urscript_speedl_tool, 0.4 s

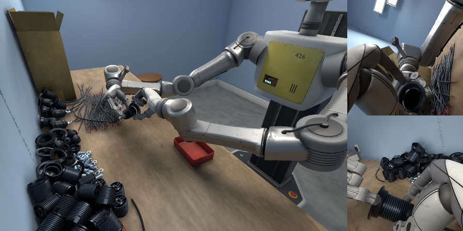R -169 375 625, 67 56 -48, -48 -16 -86, 17, tips 15 26 134, 16 71 135, 7 48 68, -11 46 60. L -129 343 612, -74 62 27, 22 60 -77, 34, tips 13 -16 134, 16 -83 135, 7 -48 68, -11 -47 60. Camera 455, 2 51 86, 100 -4 0

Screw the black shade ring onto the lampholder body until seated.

speedl(in_tool([0.000, 0.000, 0.000, 0.00, 0.00, 0.00]), a=5) # right
rq_move(249) # right
set_thumb([0.000, 0.000, 0.000]) # right
set_index([0.000, 0.000, 0.000]) # right
set_middle([0.000, 0.000, 0.000]) # right
set_ring([0.000, 0.000, 0.000]) # right
speedl(in_tool([-0.001, -0.001, 0.008, 0.00, 0.00, 0.00]), a=5) # left
rq_move(211) # left
set_thumb([0.000, 0.000, 0.000]) # left
set_index([0.000, 0.000, 0.000]) # left
set_middle([0.000, 0.000, 0.000]) # left
set_ring([0.000, 0.000, 0.000]) # left
